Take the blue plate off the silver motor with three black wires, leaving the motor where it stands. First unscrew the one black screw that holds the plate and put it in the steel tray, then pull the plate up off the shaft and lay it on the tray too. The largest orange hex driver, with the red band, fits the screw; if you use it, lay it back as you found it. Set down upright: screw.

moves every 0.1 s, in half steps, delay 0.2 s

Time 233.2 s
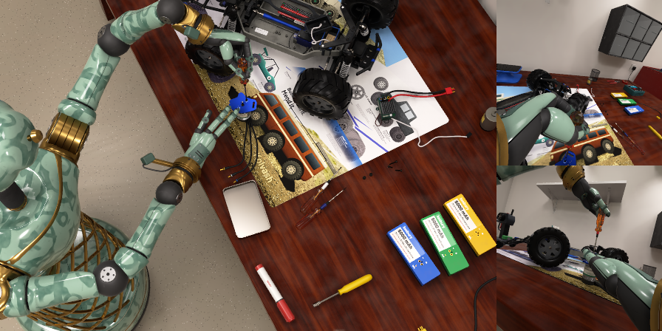C569 R467917431502569572576452543025t546587563i522620581m504629585e421898341 L491871441535556425415485450000t513465603i515458604m506461551e419884470

L498506499498462501500
Rm498497503 L498506499498462501500
L499506498500462500500
Rm498498502 L501506498500462500500
R496502499m498498501 L501506498499462502500
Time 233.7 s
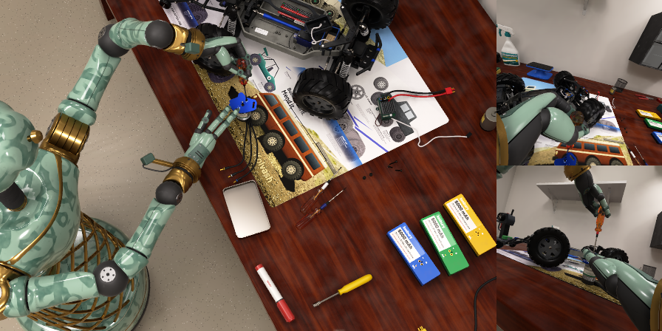C569 R467917430502569572576452543025t546587563i522620581m504629586e421898341 L492871442559556442438485423000t513465603i515458604m506461551e420884470

Rm499498502 L499506498499462502500
Rm499497503 L499506498500462500500
L501506498500462500500
L501506498500462500500
L499506498498462499500
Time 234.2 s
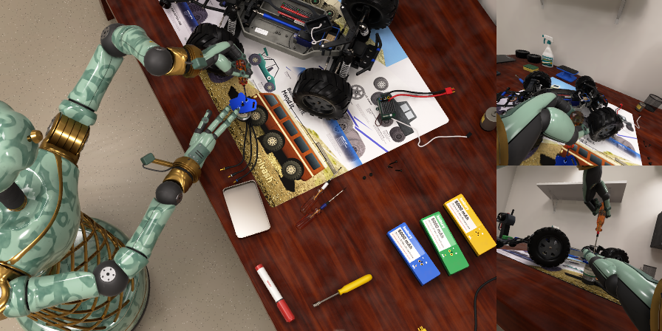C569 R467917431502569572576452543025t546587563i522620581m504629585e421898341 L492871442576556466469485406000t513465603i515458604m506461551e423877466

Rm498497504 L499506498498462499500
L501506498500462500500
L500506500500462500500
Rm498497503 L501506498499462502500
L501508498499462502500e510464457
